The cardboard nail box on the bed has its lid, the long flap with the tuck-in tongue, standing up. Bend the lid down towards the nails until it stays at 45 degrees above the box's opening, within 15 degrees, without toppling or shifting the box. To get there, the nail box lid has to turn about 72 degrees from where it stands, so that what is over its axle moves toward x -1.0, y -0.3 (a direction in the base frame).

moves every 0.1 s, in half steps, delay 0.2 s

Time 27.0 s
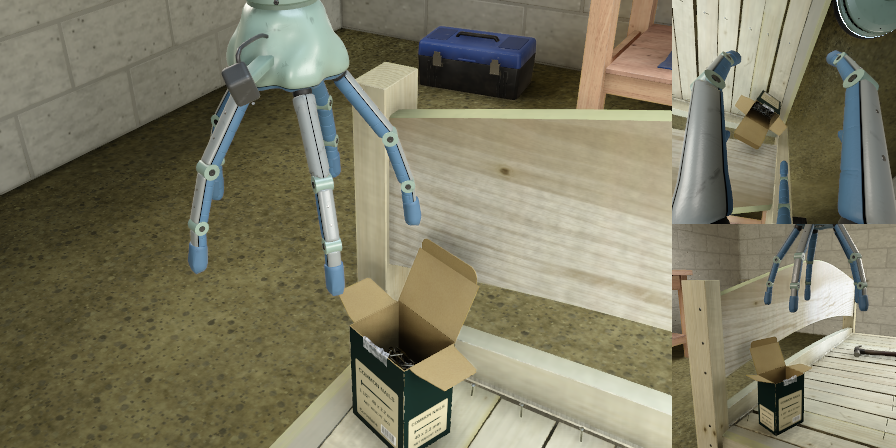C532 R491589393500600500469500595182t500400692i595469692m559581692r441581692l405469692e454479373

hold
R505498504503504499500
R514496509503512497500
R524496515506522496500
R533494520509528493500
R537494522512534491500
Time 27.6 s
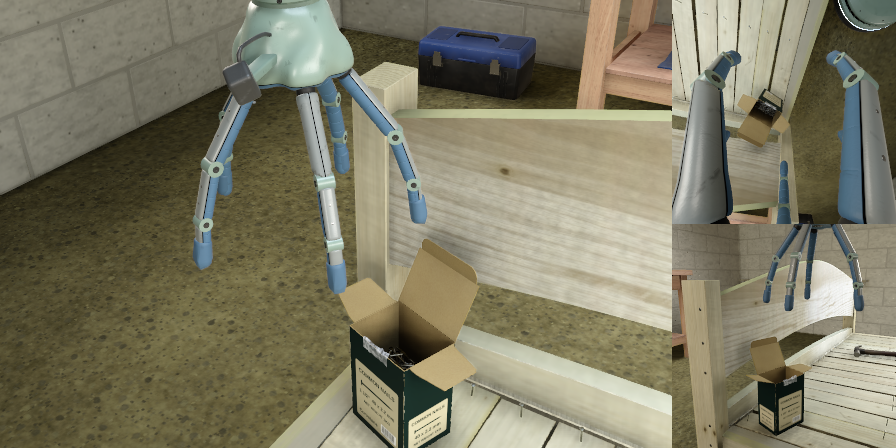C532 R493589394501600502474499597182t500400692i595469692m559581692r441581692l405469692e454479373

R540494525512536491500
R543494528512536490500
R543494528512536490500
R538494524512536491500
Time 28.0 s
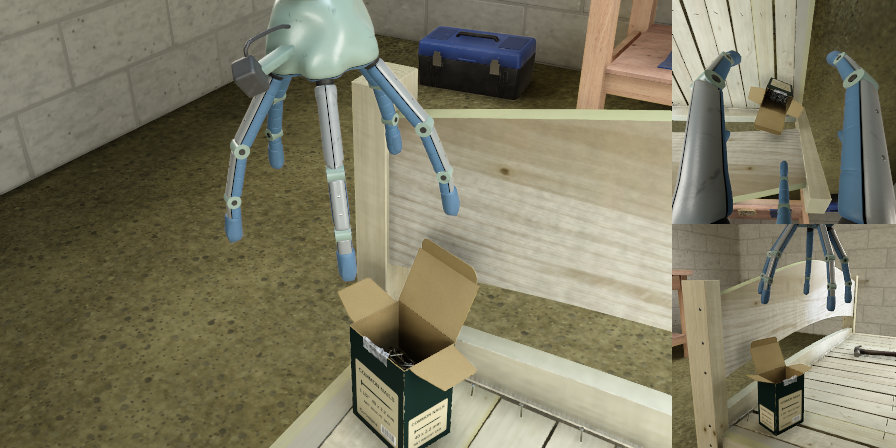C532 R502587400508599508499492600182t500400692i595469692m559581692r441581692l405469692e455481373

R534496523510532491500
R531494520507526492500
R523494513506518494500
R512498508504510495500
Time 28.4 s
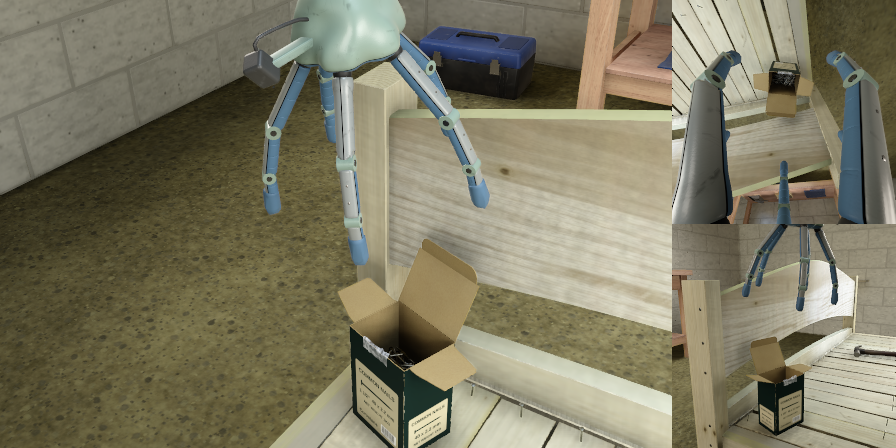C532 R510586405517598513522484596182t500400692i595469692m559581692r441581692l405469692e455484375

hold
hold
hold
hold
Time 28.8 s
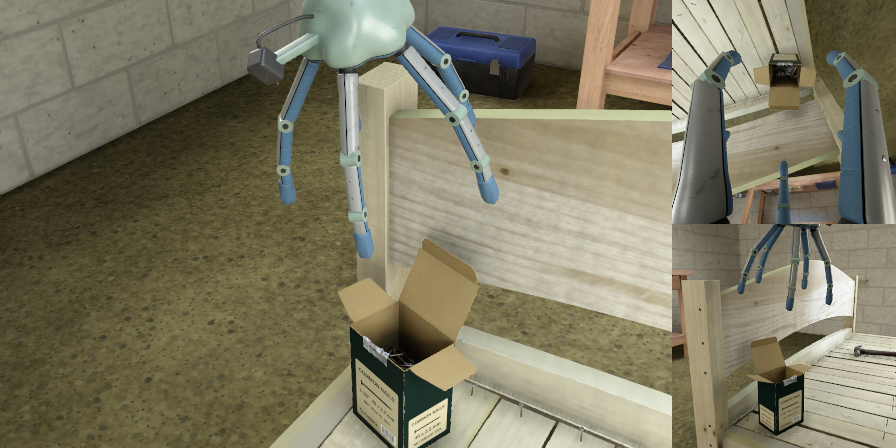C532 R512586407520597514528481594182t500400692i595469692m559581692r441581692l405469692e455485376

R502502501
R502514501e501516498
R500528500e501528498
R498542499e500540500
R500548500e499548502
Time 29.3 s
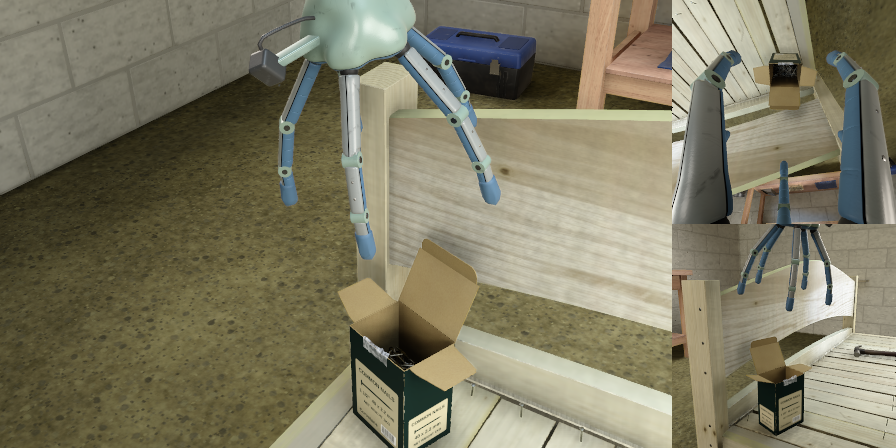C532 R513587407520597514528481594182t500400692i595469692m559581692r441581692l405469692e455486376

R500554500e500554500
R500552500e500550500
R498548499e501546498
R498548499e500546500
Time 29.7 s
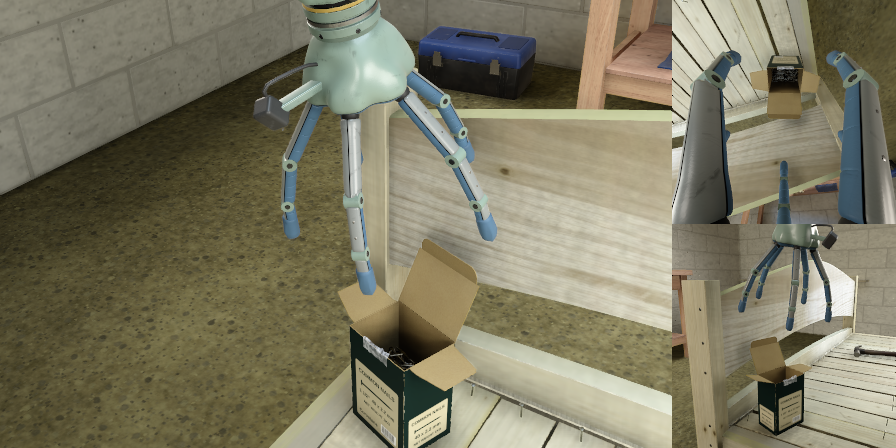C532 R513597407520597514528481594182t500400692i595469692m559581692r441581692l405469692e455496376

R501544498e500544500
R500544500e500544500
R500542500e500542500
R498542499e502540501
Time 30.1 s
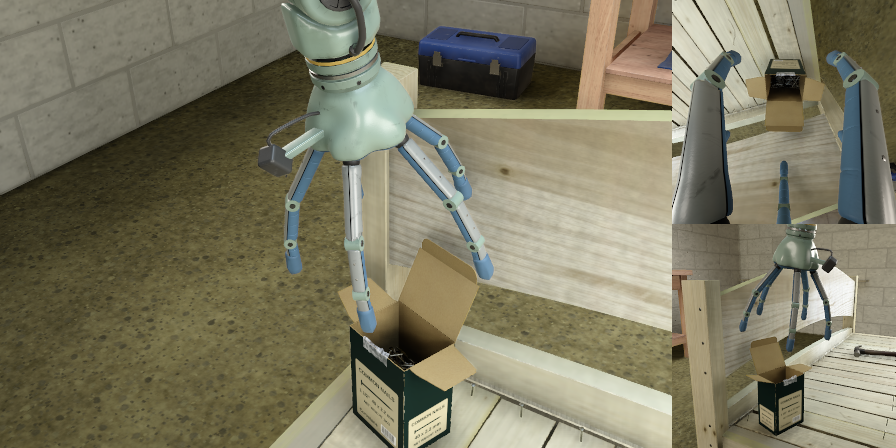C532 R513607407520597514528481594182t500400692i595469692m559581692r441581692l405469692e455507376

R498542499e502540501
R500536500e502536501
R502524501e500524500
Re501510498
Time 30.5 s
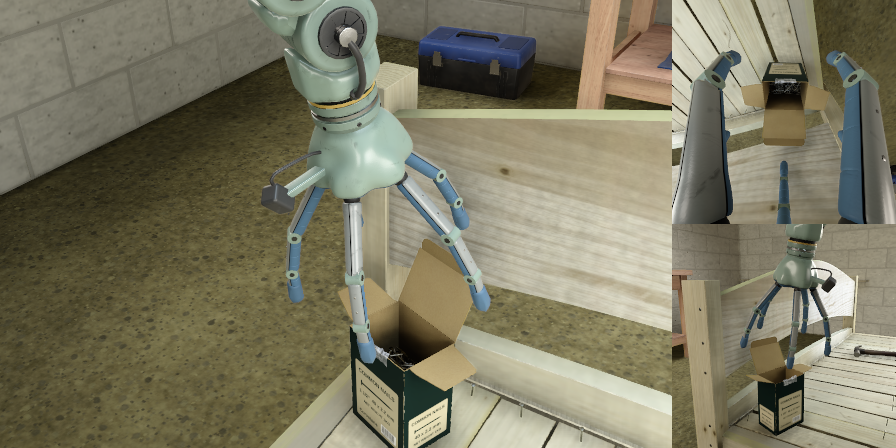C532 R512616407520597514528481594182t500400692i595469692m559581692r441581692l405469692e455515376

hold
hold
hold
hold
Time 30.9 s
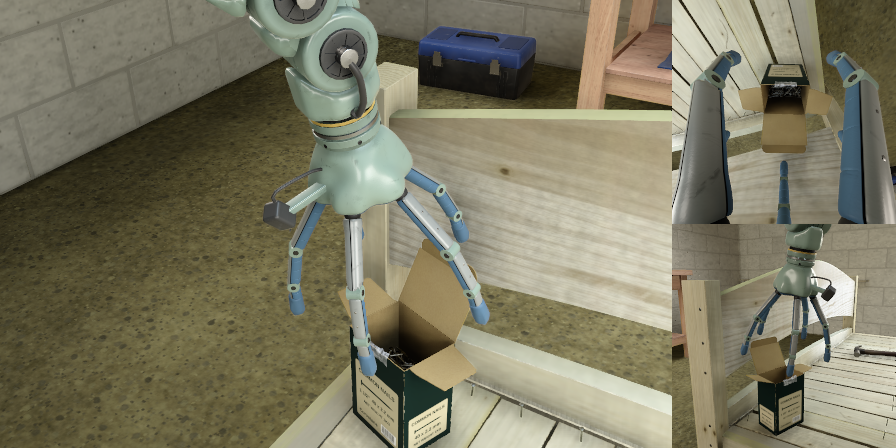C532 R512619407520597514528481594182t500400692i595469692m559581692r441581692l405469692e455518376

R500518500
R503534499502500501500
R499540497
R492534497
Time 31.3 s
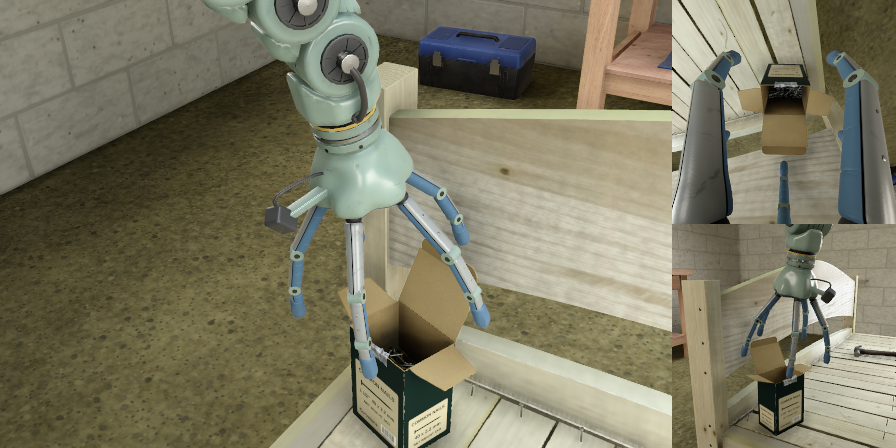C532 R513621407520597514528481594182t500400692i595469692m559581692r441581692l405469692e455520376

R489514496500500500500
R479502486
R473494480
R468494478
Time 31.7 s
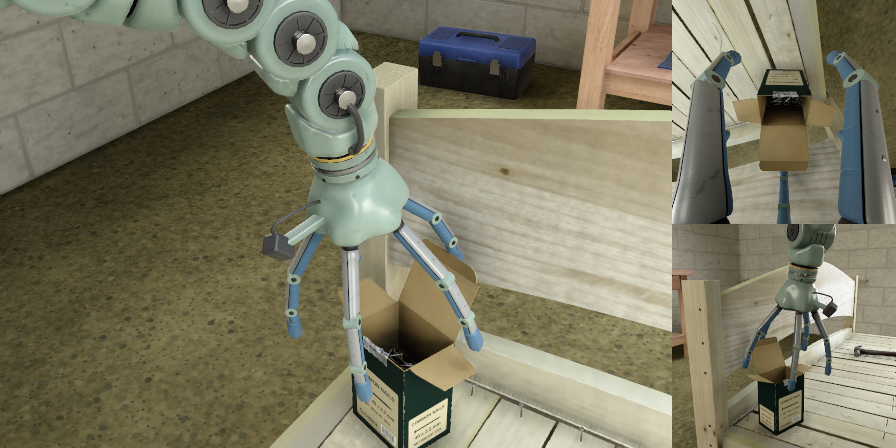C532 R511627406519597514528480594182t500400692i595469692m559581692r441581691l405469692e455525375

R471494479
R469500478
R469508478
R469518478
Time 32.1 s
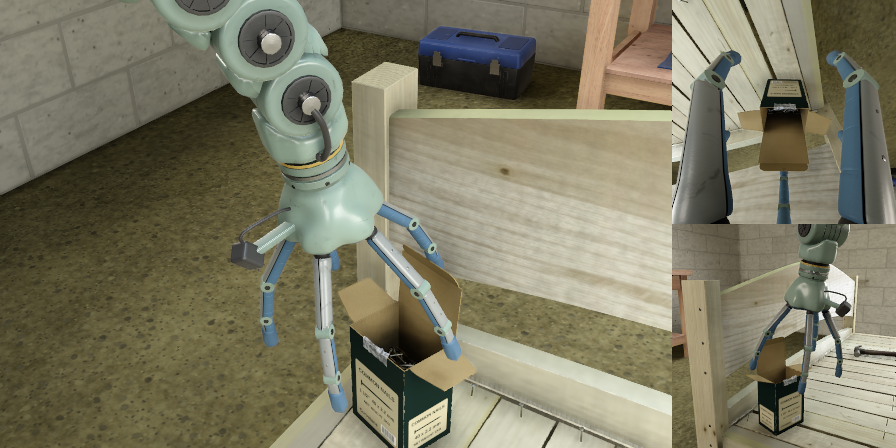C532 R504626401520597514528480594182t500400692i595469692m559581692r441581691l405469692e454515373

R473520482
R473520482
R476518483
R478516486
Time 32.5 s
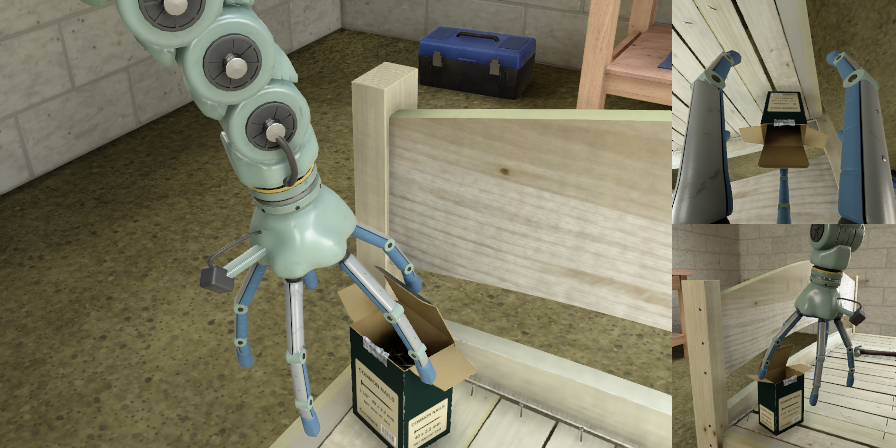C532 R498629397520597514528480594182t500400692i595469692m559581692r441581691l405469692e453512371

R487500493
R498478499
R502454501
R500440500
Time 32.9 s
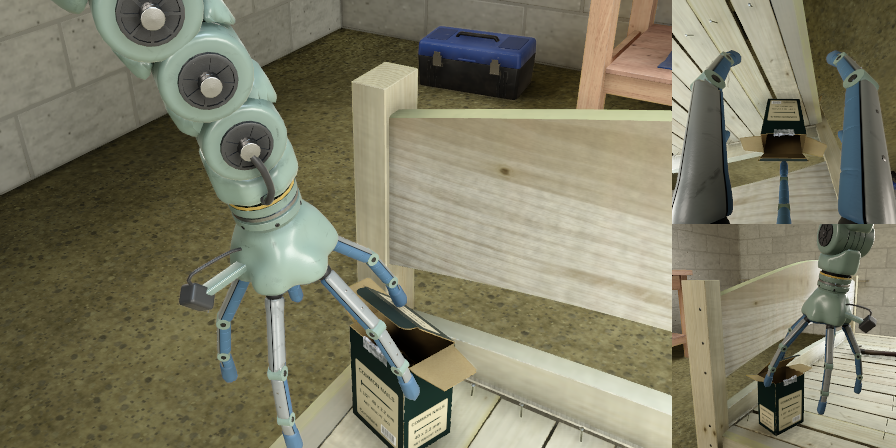C532 R495630395520597514528480594182t500400692i595469692m559581692r441581691l405469692e451512370

R499432497
R499436497
R500450500
R500468500
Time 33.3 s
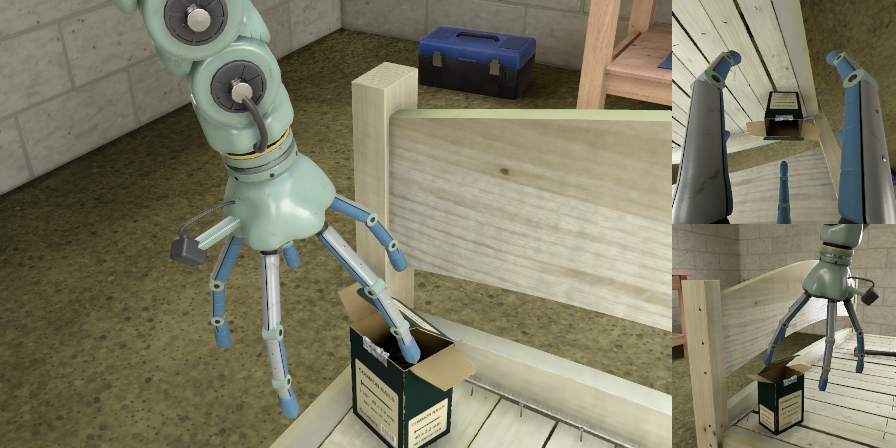C532 R494618394520597514528480594182t500400692i595469692m559581692r441581691l405469692e450501370

R498488499
R500496500
hold
hold
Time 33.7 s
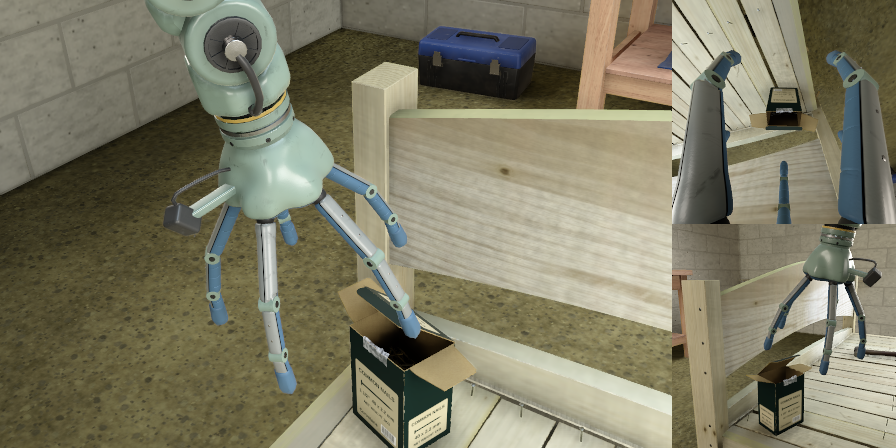C532 R495612394520597514528480594182t500400692i595469692m559581692r441581691l405469692e449494370

hold
hold
hold
hold
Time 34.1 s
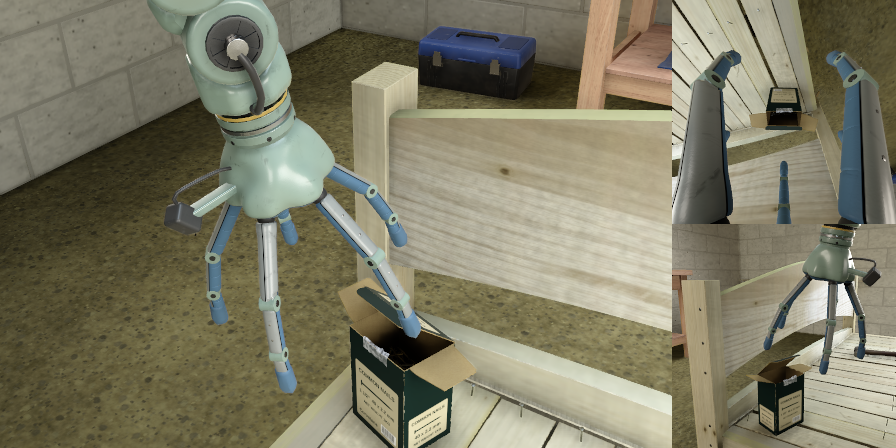C532 R495612394519597514528481594182t500400692i595469692m559581692r441581691l405469692e449494370

hold
hold
hold
hold
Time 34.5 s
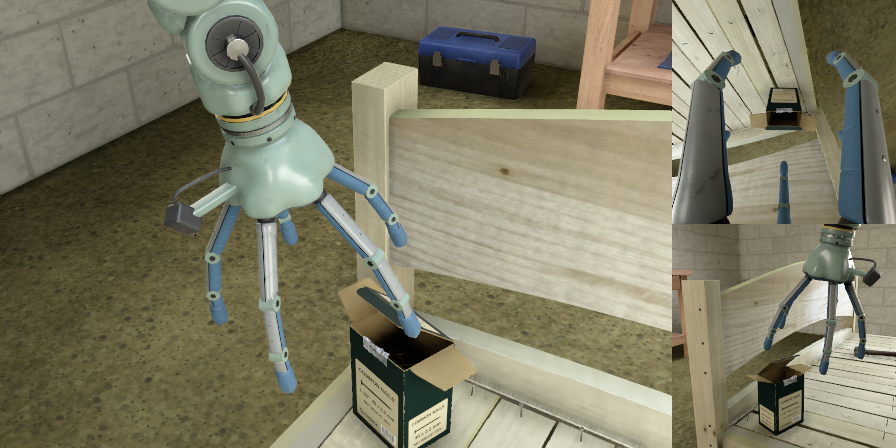C532 R495612394519597514528481594182t500400692i595469692m559581692r441581691l405469692e449494370

done
